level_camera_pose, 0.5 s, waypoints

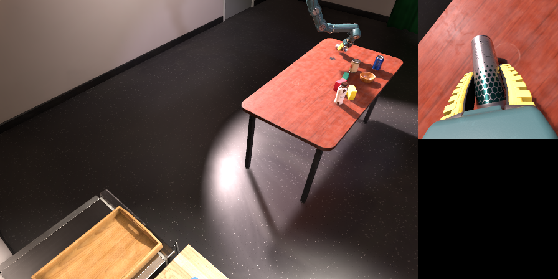R 1212 1376 2633, -11 85 51, 98 0 21, 48. Base. Camera 1437, -1 69 72, 100 2 0
R803844908489585551598500521048 B500500500

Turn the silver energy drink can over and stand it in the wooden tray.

R798851913489565575599500515040
